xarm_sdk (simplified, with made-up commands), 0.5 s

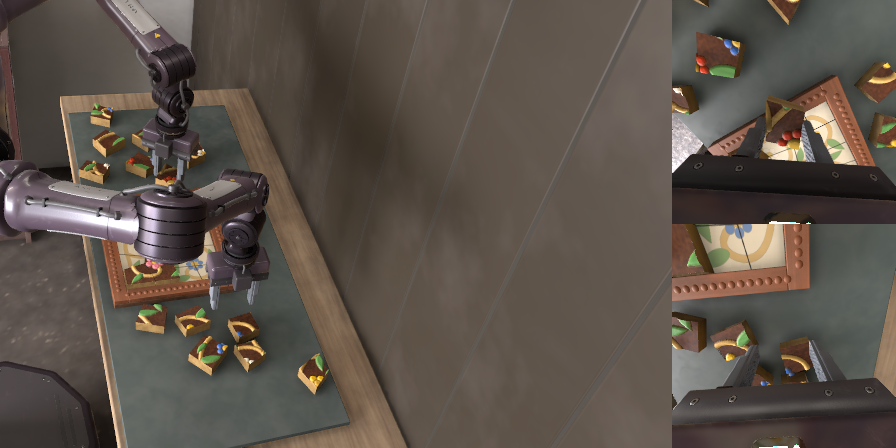R 497 -222 75, 0 1 -100, 100 -6 0, 63. L 463 147 94, 0 1 -100, 78 -63 0, 43. Base. Camera 96 -1156 1245, 40 63 -67, 91 -38 18
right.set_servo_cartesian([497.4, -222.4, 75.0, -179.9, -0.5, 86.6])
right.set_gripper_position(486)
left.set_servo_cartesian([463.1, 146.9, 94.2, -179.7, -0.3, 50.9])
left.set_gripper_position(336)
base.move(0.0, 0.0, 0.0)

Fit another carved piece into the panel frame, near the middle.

right.set_servo_cartesian([512.4, -258.3, 63.9, -180.2, -0.3, 96.5])
left.set_servo_cartesian([445.2, 26.3, 89.1, -179.7, 0.0, 7.9])
left.set_gripper_position(262)
